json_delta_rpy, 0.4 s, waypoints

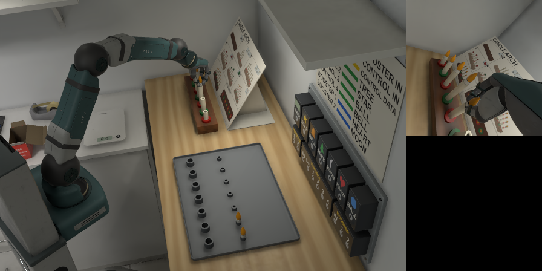R 705 79 151, 1 0 -100, 100 10 1, 5, tips 15 36 123, 24 58 125, 6 54 123. Base. Camera -260 -1078 1131, 49 59 -64, 73 -68 -7

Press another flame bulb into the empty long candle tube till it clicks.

{"arm": {"position": {"x": -0.3, "y": -0.2, "z": -9.6}, "rotation": {"roll": -0.1, "pitch": 0.6, "yaw": 0.0}, "grip": 0.00, "thumb": {"thumb_x": 3.0, "thumb_y": 20.0, "thumb_z": -7.0}, "index": {"index_x": -2.9, "index_y": -13.6, "index_z": -5.0}, "middle": {"middle_x": 0.0, "middle_y": -5.6, "middle_z": -2.0}}, "base": {"forward": -0.2, "left": -0.1, "turn_left": 0.0}}
